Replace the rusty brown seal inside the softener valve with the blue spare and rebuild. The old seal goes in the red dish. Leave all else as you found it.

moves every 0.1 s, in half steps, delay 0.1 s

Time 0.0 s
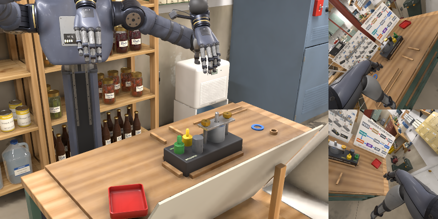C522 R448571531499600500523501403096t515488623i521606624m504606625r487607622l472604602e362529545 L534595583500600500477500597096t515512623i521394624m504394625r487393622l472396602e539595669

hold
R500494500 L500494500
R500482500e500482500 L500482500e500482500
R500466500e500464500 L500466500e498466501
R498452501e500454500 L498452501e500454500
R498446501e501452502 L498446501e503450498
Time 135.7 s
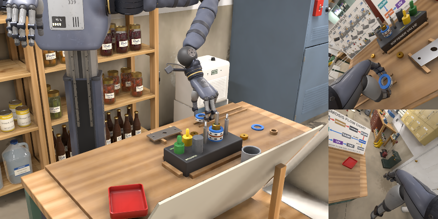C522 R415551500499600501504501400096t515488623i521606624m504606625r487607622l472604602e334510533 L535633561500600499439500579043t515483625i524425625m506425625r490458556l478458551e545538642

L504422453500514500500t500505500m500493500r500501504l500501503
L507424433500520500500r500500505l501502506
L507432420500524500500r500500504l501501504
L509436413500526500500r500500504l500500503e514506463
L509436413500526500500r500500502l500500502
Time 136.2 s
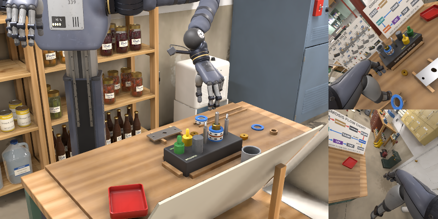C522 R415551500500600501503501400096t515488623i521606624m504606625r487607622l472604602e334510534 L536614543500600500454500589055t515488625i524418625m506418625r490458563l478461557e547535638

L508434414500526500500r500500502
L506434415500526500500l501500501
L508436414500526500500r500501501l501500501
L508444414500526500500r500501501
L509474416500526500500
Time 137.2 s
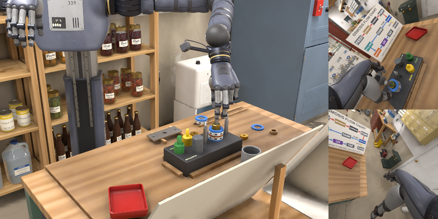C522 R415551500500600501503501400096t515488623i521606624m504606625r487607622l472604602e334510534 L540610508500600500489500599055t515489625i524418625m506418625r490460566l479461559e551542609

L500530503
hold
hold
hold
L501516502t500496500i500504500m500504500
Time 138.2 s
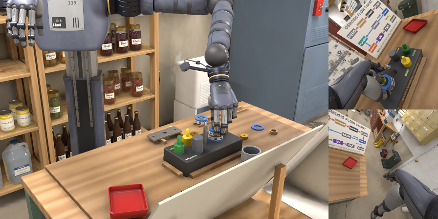C522 R415551500500600501503501400096t515488623i521606624m504606625r487607622l472604602e334510534 L540623509500600500489500599041t515482625i524426625m506426625r490460566l479461559e551544606

Lt500496500i500505500m500505500
L498498501t500497499i499502499m500502499
Lt501488498i499506499m500506498r500500498l500500499
Lt502479495i499510497m500509496r500500497l500500497
L500496500t502477494i499511497m500511496l501500497
L500480500t502477494i499512497m500512496r500500497
L499460498r500500497l501499498
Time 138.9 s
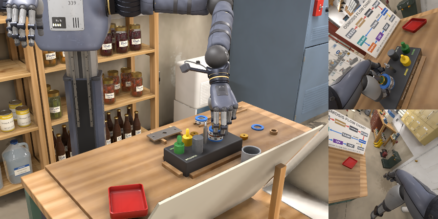C522 R415551500499600501503501400096t515488623i521606624m504606625r487607622l472604602e334510534 L540622509500600500490500599036t515479624i524428625m506429625r490460563l479461556e551544607

L497436500l500500498
L498422504r500500497l500500498
L500414516500496500500i498512498l500500498
L502424532500492500500r500499497l500499498
L506472559500484500500
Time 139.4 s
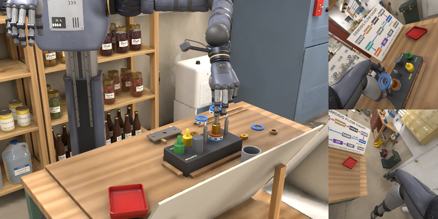C522 R415551500500600501503501400096t515488623i521606624m504606625r487607622l472604602e334510534 L540602512500600500487501599036t515479624i524428625m506429625r490460559l478460553e551540614

Re500500500 L509524585501478502500e493486575
L511550599501476502500r500499498l500499498
L511550599500476500500
L509552601500474500500
L507552597501474502500r500498499
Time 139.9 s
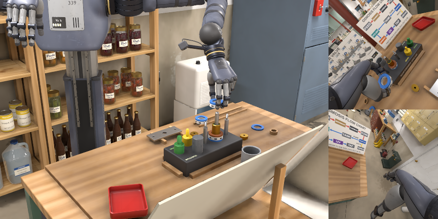C522 R415551500500600501504501400096t515488623i521606624m504606625r487607622l472604602e334510534 L543612537500600499465501594036t515479624i524428625m506429625r490459556l478459551e548535634

L508552596503476500500e479490563
L509550598502476499500e475502564
L509550598500474500500
L510552595500476500500
L510560579500480500500
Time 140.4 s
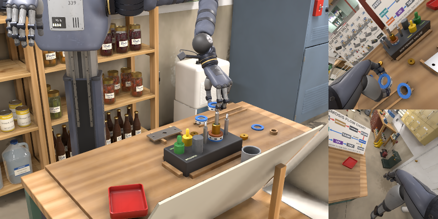C522 R415551500500600501504501400096t515488623i521606624m504606625r487607622l472604602e334510534 L545626563500600500445500583036t515479624i524428625m506429625r490457556l478459551e541535651

L505564557501486502500
L504554530503492500500
L503536510500496500500
L500518500
hold
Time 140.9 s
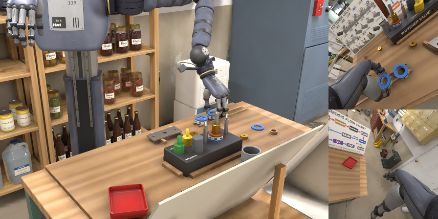C522 R415551500500600501503501400096t515488623i521606624m504606625r487607622l472604602e334510534 L546638570500600499439500579036t515479624i524428625m506429625r490457556l478459551e539540654

hold
hold
Lt502483496i499509498m500508498
Lt501494499i500503499m500503499
L498498501t500501500i500499500m500499500
L500494500t500502500i500498500m500498500
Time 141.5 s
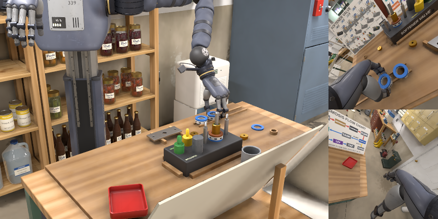C522 R415551500500600501503501400096t515488623i521606624m504606625r487607622l472604602e334510534 L546638571500600500439500579038t515481624i524427625m506428625r490457556l478459551e539540654

Re500500500 L500474500t500503500i500497500m500497500e493488511
L499452496500502500500t500503500i500496500m500496500e490476510
L497436471502508499500t500507500i500492500m500492500r500502504l500501504e502464496
L493430444500514500500t500505500l500501503
L490438418500520500500i499496500r500502507l501502506
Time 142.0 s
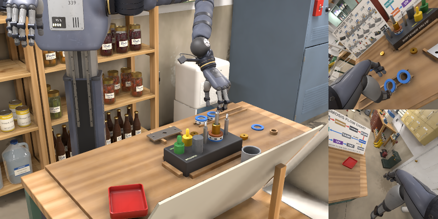C522 R415551501500600500503500400096t515488623i521606624m504606625r487607622l472604602e334510534 L545625565500600500443500582053t515487624i524419625m506420625r490459559l478459553e540534653

L490448405500524500500l501501503
L491454399500526500500
L489454401500526500500r500500502l500500502
L491452402500526500500r500500502
L491452402500524500500
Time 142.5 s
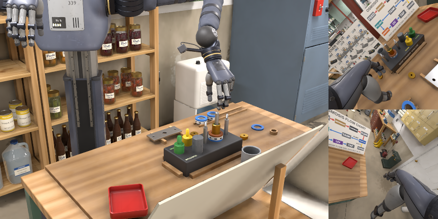C522 R415551500499600500503501400096t515488623i521606624m504606625r487607622l472604602e334510534 L543612539500600501464499593055t515488624i523418625m506418625r490460564l478461558e547533635

L489454401497524500500r500500502l500500502
L489454401497526500500
L489458401500526500500
L489472406500524500500
L494524438499516498500
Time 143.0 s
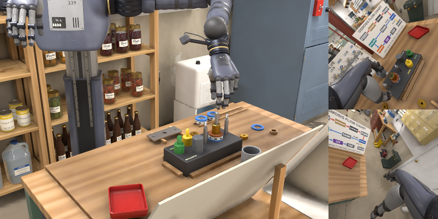C522 R415551500500600500503500400096t515488623i521606624m504606625r487607622l472604602e334510534 L540601512499600500486499599055t515488624i523418625m506418625r490460566l478461560e551540614

L499574473
L501582494499502498500
L500560503
L501532504
hold
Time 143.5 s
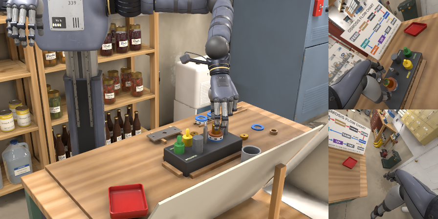C522 R415551500500600501503501400096t515488623i521606624m504606625r487607622l472604602e334510534 L540617509500600500489500599055t515488624i523418625m506418625r490460566l478461560e551543608

hold
hold
L500516500t500495500i500504500m500504500
L500530500i500505500m500505500
L500536500t500495500i500505500
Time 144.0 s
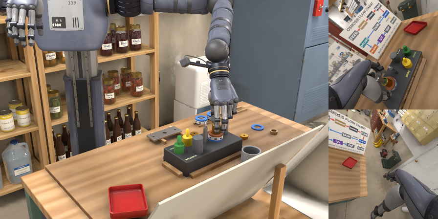C522 R415551500500600501503501400096t515488623i521606624m504606625r487607622l472604602e334510534 L540620509500600500489500599049t515485624i523421625m506421625r490460566l478461560e551544607

L499532498t500496500i500505500m500505500
L498520501t500496500i500505500m500505500
L498506501i500505500
Lt500501500i500505500m500505500
Lt500497500i500502500m500501500
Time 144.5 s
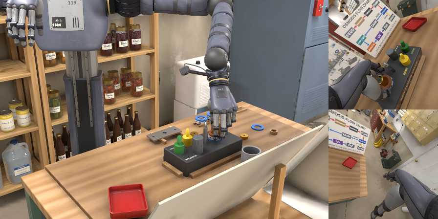C522 R415551500500600501503501400096t515488623i521606624m504606625r487607622l472604602e334510534 L540625509500600500489500599040t515482624i524427626m506427625r490460566l478461560e551545606

Lt501489498i500505499m500505499r500500498l501500498
Lt501480496i499508498m500508497r500500497
L500498500t502478495i499510498m500509497l501500497
L500484500t502478495i499512498m500511497r500500497
L500468500i499512497r500500497l501500497
L499456498t502481496i499511497m500510497
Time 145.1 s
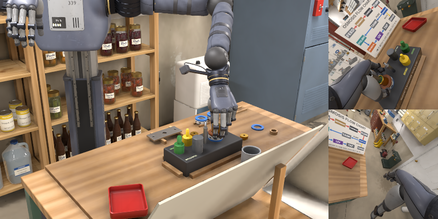C522 R415551500499600501503501400096t515488623i521606624m504606625r487607622l472604602e334510534 L540622509500600500489500599036t515480624i524428626m506429625r491460562l479461556e551545607

L500448500500500500500t502478495i498512497r500500497l500500498
L498434501l500500498
L496422498i498511498r499500497l500500498
L482424484l500499498
L464444465
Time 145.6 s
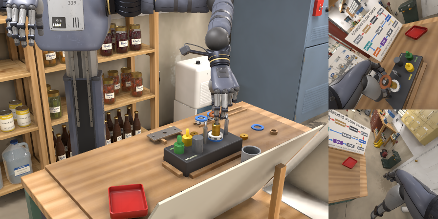C522 R415550501500600500503500400096t515488623i521606624m504606625r487607622l472604602e334510534 L539605507500600500489500599036t515480624i523428626m506429625r490460558l479460553e551542609

L444482443501498502500t501485497i499508498m500507498r500499498l500499499e497516438
L431516427l500499499e491520415
L426530421500498500500r500499499
L424532422499498498500r500498499l500499499
L423532423
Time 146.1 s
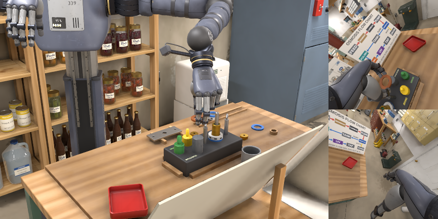C522 R415551500500600501503501400096t515488623i521606624m504606625r487607622l472604602e334511534 L521607489500600500488500599037t515480624i523428625m506429625r490459556l478459551e547548588

L423530423500496500500t502482496i499509498m499508497
L423530423t502480495i499510498m499509497
L423532423t502482496i499509498m500508497
L424532422499498498500t501480496i499510498
L426530424t501478495i499512498m500510497
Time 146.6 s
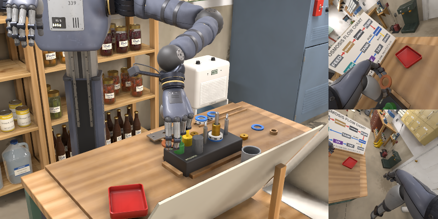C522 R415551500499600501503501400096t515488623i521606624m504606625r487607622l472604602e334510534 L500615468500600501485499599036t516480624i523428625m506429625r490457556l478458551e534556563

L424530425
L424530425497498500500e420520426
L424532425e411516428
L431534430499498498500
L453540451500498500500
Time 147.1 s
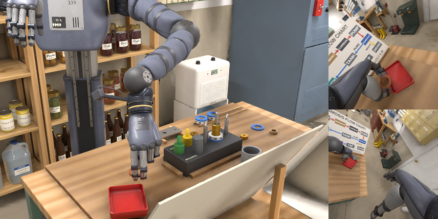C522 R415551500499600501503501400096t515488623i521606624m504606625r487607622l472604602e334510534 L481624448500600501484499599036t516480624i524428626m506429625r490457556l478458551e512561544

L477544475
L495530491
L502510499497500500500t501482496i499510498m500508498
Lt501485497i499508498m500506498
hold
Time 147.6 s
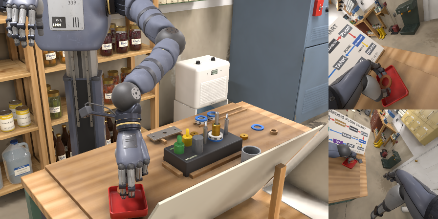C522 R415551500499600501504501400096t515488623i521606624m504606625r487607622l472604602e334510534 L478630445500600500483500599036t516480624i524428626m506429625r490457556l478458551e505565541

L500502500
L500518500m500507498
L502536499500498500500
L503540500
L502530499
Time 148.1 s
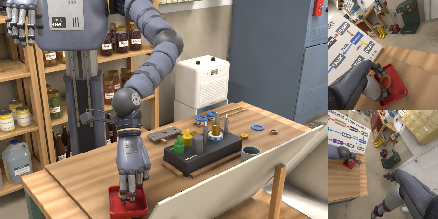C522 R415551500500600501503501400096t515488623i521606624m504606625r487607622l472604602e334510534 L478636445500600500482500598037t516480624i524428626m506428625r490457556l478458551e503568541

L500516500
hold
L500500500
hold
Lt500488498i499507499m500505499
L500498500t500496500i500502500m500502500
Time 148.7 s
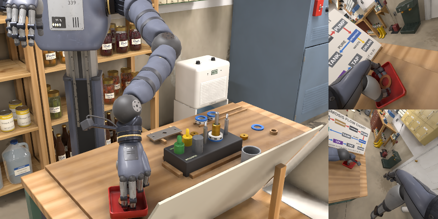C522 R415551500500600501503501400096t515488623i521606624m504606625r487607622l472604602e334510534 L478639445500600500482500598037t516480624i524428625m506428625r490457556l478458551e502569541

Lt500501500i500499500m500499500
L500496500t500502500i500498500m500498500
L500492500t500503500i500497500m500497500
L500472500t500504500i500496500m500496500
L501448502t500505500i500494500m500494500r500500503l500502504
